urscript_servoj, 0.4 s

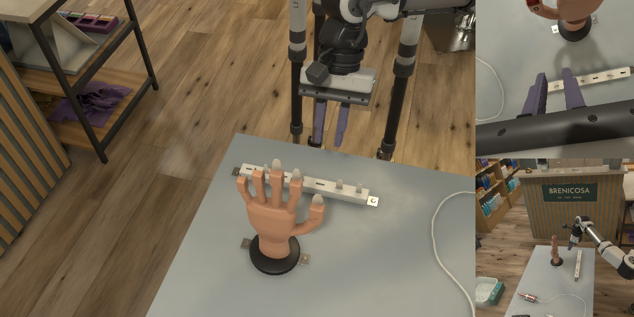R joints -72 96 74 124 94 87 126, 699 65 223, 37 0 -93, 1 -100 0, 22. Torso joints 632. Camera 1217 162 780, -58 -31 -75, -36 93 -11
servoj([-1.2640, 1.6712, 1.2861, 2.1684, 1.6326, 1.5155, 2.2062])
rq_move(203)
set_torso([0.632])

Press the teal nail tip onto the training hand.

servoj([-1.4691, 1.5434, 1.4178, 2.3224, 1.7627, 1.4619, 2.2747])
